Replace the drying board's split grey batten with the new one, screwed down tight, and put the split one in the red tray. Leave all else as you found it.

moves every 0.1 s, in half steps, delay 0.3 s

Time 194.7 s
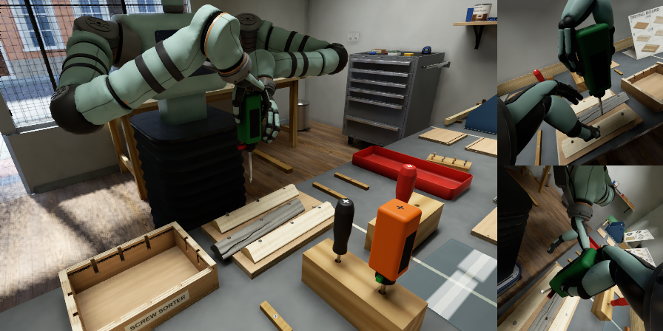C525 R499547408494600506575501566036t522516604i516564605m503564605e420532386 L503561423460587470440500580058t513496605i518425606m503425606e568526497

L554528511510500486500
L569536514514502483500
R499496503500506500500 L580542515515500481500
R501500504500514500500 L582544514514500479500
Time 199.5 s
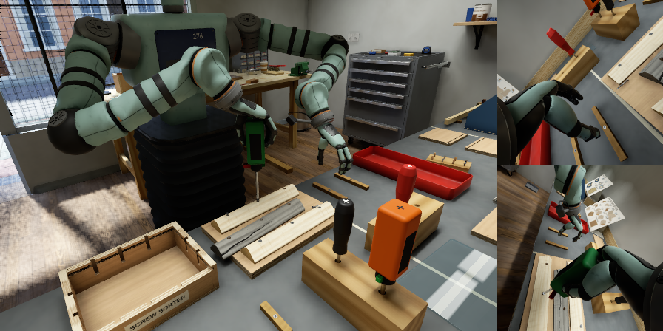C525 R502562411500600509600500504036t519516604i517564605m503565605e412544391 L554590432499600500441499580058t513496605i518425606m503425606e573521513

hold
R497516499
hold
hold
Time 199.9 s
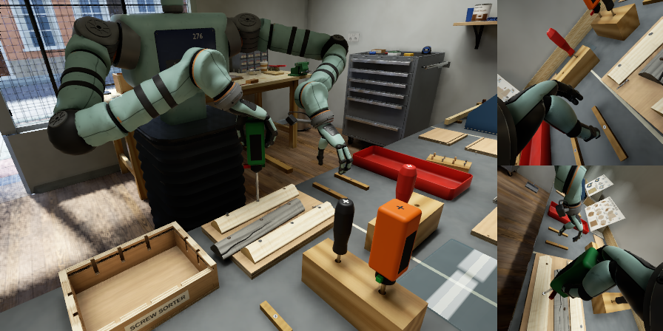C525 R502562411500600509600500504036t519516604i517564605m503565605e412544391 L554590432499600500441499580058t513496605i518425606m503425606e573521513

R497516499
hold
hold
R498516501
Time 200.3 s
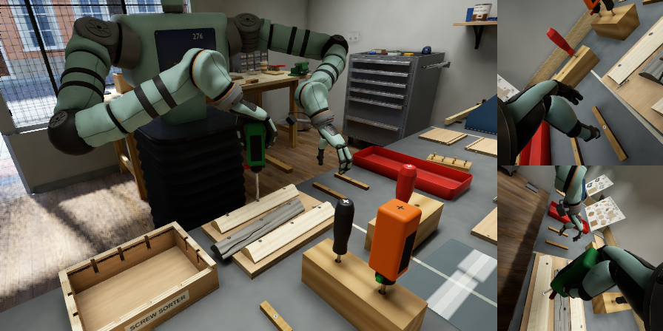C525 R502563411500600509600500504036t518516604i517564605m503565605e411544391 L554590432499600500441499580058t513496605i518425606m503425606e573521513

hold
hold
R497516497
hold
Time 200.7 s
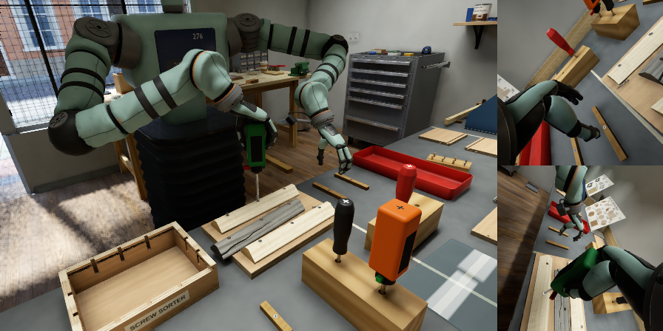C525 R502563411500600509600500504037t513516604i518564605m504567605e412545391 L554590432499600500441499580058t513496605i518425606m503425606e573521513

hold
R497500499
R497486499
R497474499t502524493
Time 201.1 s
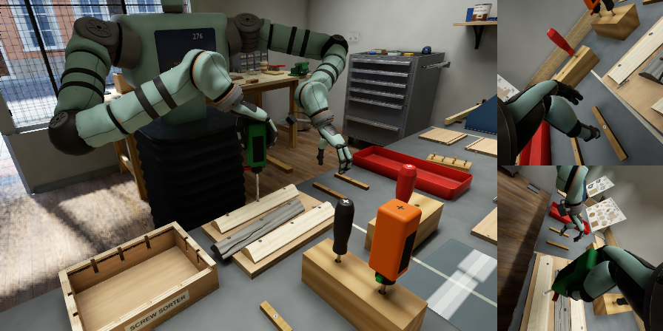C525 R502563411500600509600500505037t512516604i518564605m504567605e411545391 L554590432499600500441499580058t513496605i518425606m503425606e573521513

R494464500 L496496501499500498500
R479468492
R460476479497502499500
R446478467t500525493m500493498e450492493
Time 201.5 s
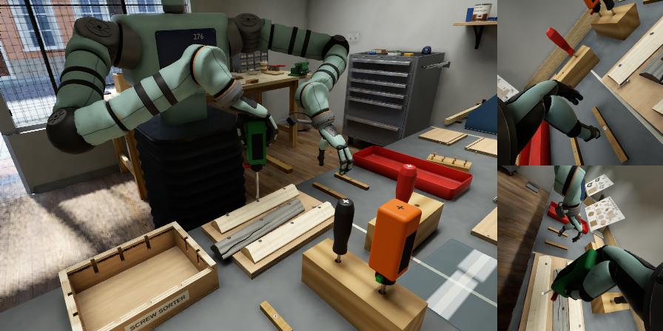C525 R502560410499600509600500504037t514515604i517564605m503566605e412543390 L555590431499600500441499580058t513496605i518425606m503425606e573521513

R437478459498502501500e441490493 L498496501
R440480460
R450482467498502501500
R464486478
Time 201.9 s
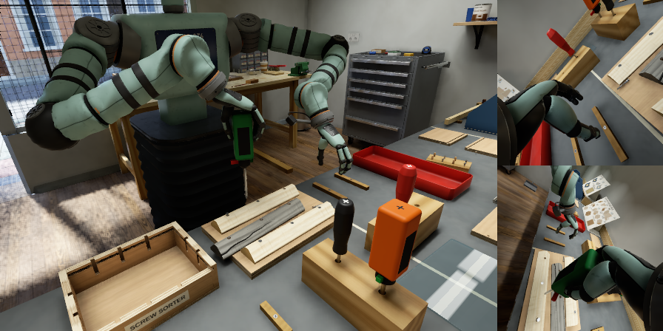C525 R491555403500600507600500502037t513516604i517564605m503566605e401539387 L554590431500600500441500580058t513496605i518425606m503425606e573521513

R475490487498500501500
R487492493
hold
hold
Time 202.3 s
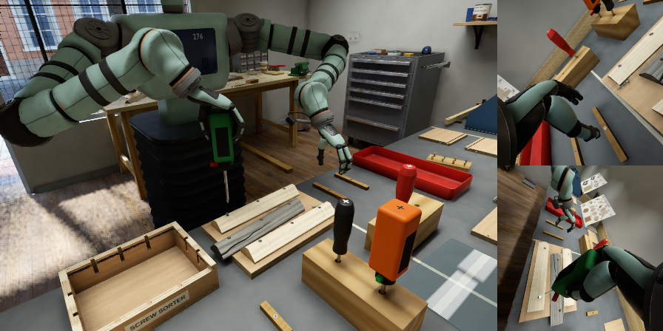C525 R483552398500600506600500501037t512516604i517564605m503567605e392536387 L554590431500600500441500580058t513496605i518425606m503425606e573521513

hold
hold
Rt500524493
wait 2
R499498504500498500500
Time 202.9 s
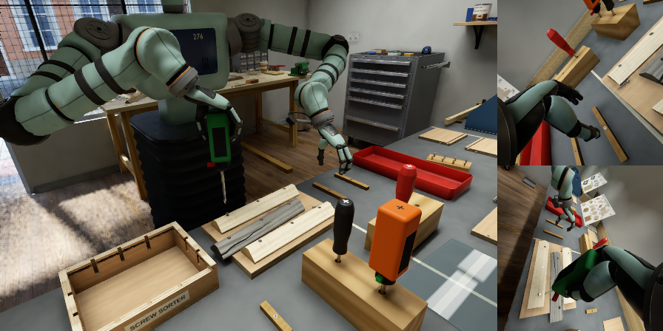C525 R482552397500600505600500501037t512516604i517564605m503567605e392536387 L554590431500600500441500580058t513496605i518425606m503425606e573521513

R501498504500496500500
hold
R499496503
hold
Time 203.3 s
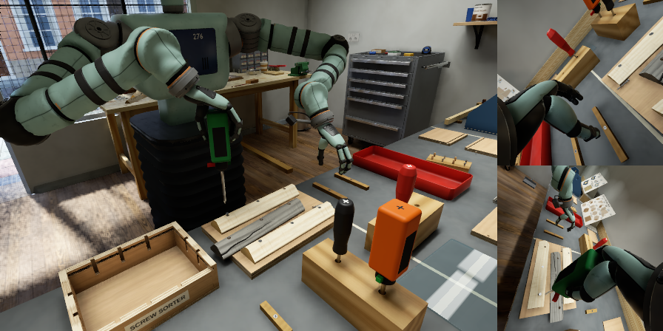C525 R482552397500600505600500502037t512516604i517564605m503567605e392536387 L554590431500600500441500580058t513496605i518425606m503425606e573521513

hold
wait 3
R500510500504500501500
R502522499509500501500
R500524500
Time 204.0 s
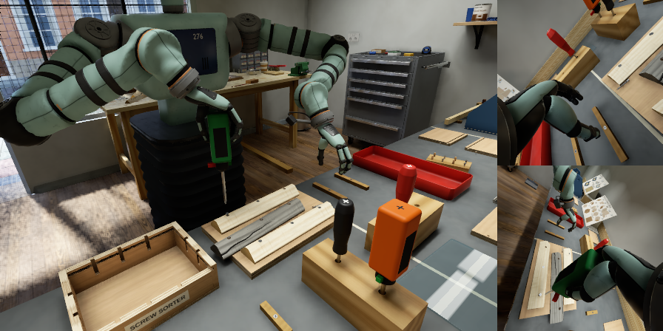C525 R483553397500600505600500503037t512516604i517564605m503567605e392536387 L554590431500600500441500580058t513496605i518425606m503425606e573521513

R499520503502500499500
R499510503
R499500503500500500500
hold
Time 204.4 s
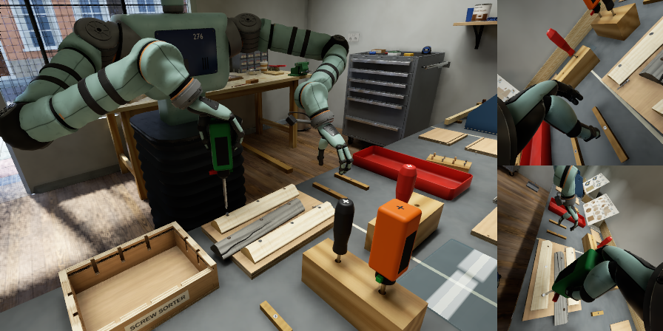C525 R483558397499599510600500503037t512516604i517564605m503567605e391540388 L554590431500600500441500580058t513496605i518425606m503425606e573521513

hold
R500500500
R500504500
R500508500
R499510503
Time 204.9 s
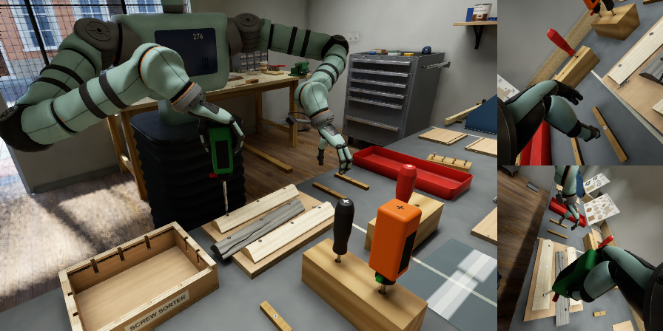C525 R483559397499599510600501503037t512516604i517564605m503567605e391540389 L554590431500600500441500580058t513496605i518425606m503425606e573521513

R499510503e502516508
R498514501
hold
hold
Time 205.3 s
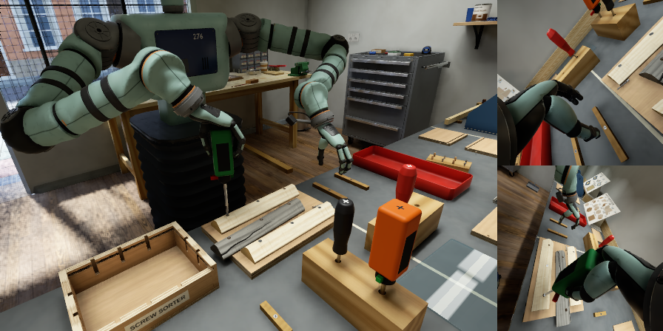C525 R483561397499599510600500503037t512516604i517564605m503566605e391541389 L554590431500600500441500580058t513496605i518425606m503425606e573521513

hold
R498514501
R498518501500500500500
Rt504525494
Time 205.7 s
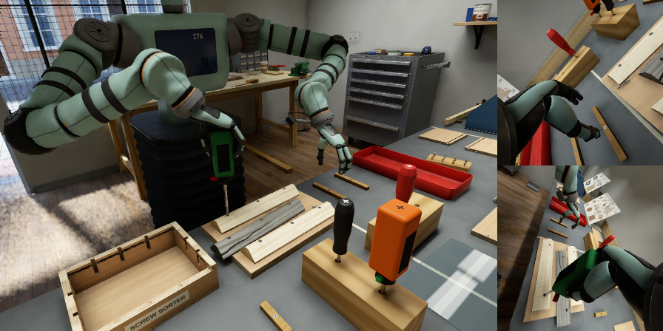C525 R483561397499599510600500503037t511515604i517564605m504567605e392542390 L554590432500600500441500580058t513496605i518425606m503425606e573521513

R498518501
hold
hold
hold
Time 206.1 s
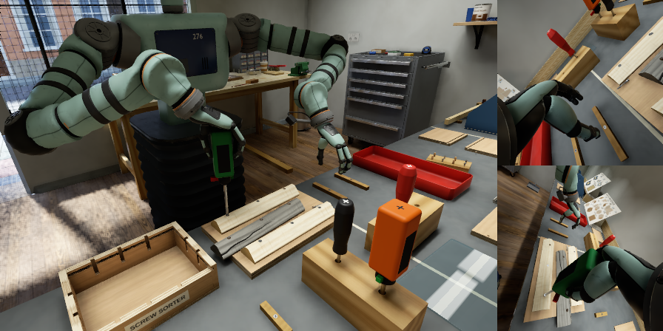C525 R483562397499599510600500504037t512515604i517564605m504566605e392543390 L554590432500600500441500580058t513496605i518425606m503425606e573521513

R496518501
hold
hold
R498518501
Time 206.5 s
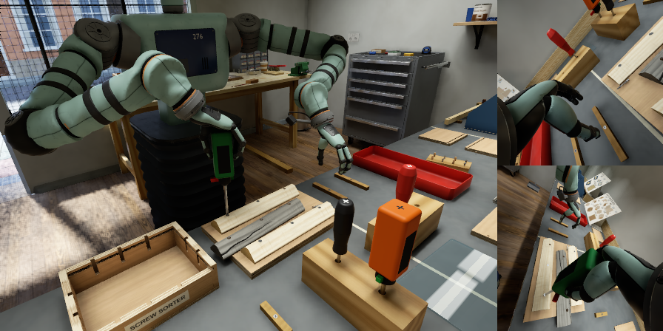C525 R483562397499599510600500504037t512515604i517564605m504566605e392543390 L554590432500600500441500580058t513496605i518425606m503425606e573521513

hold
hold
hold
hold
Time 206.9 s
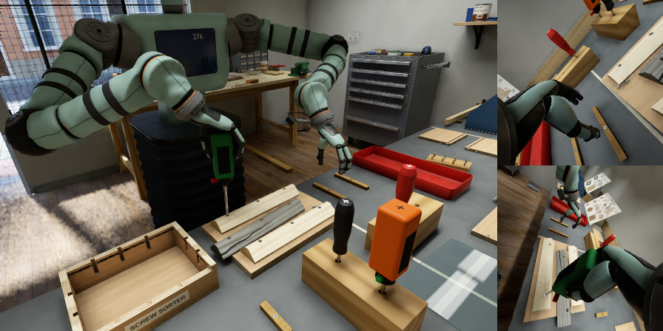C525 R483563397499599510600500504037t512515604i517564605m504566605e392543390 L554590432500600500441500580058t513496605i518425606m503425606e573521513

R497516499
R497516499
hold
hold
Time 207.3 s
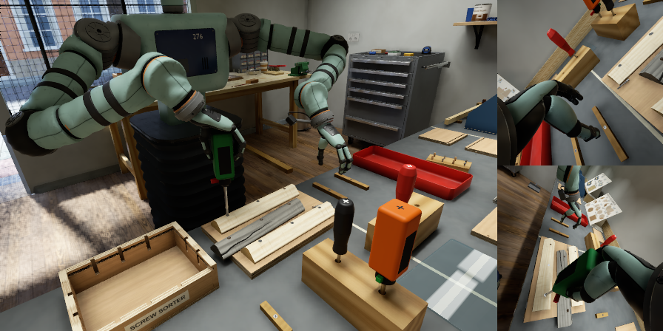C525 R483563397499599510600500505037t510515604i518563605m504567605e392543390 L554590432500600500441500580058t513496605i518425606m503425606e573521513

Li500499500m500501500
Lt500503500i499496500m500510497
Lt500508500i497490500m501529483
Lt500512499i496488499m501534468
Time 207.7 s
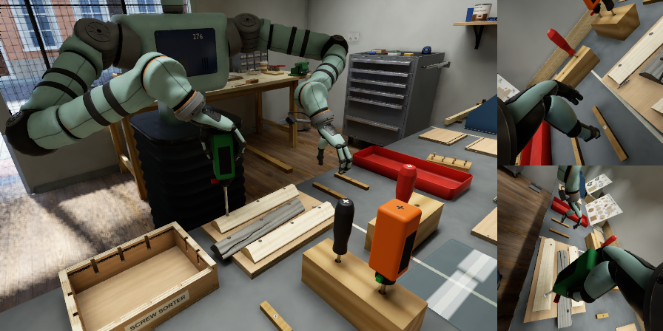C525 R483563397499599510600500505037t510515604i518563605m504567605e392543390 L554590432500600500441500580058t513496605i518425606m503425606e573521513

Lt500511498i496490498m501526465
hold
hold
Lm501502494
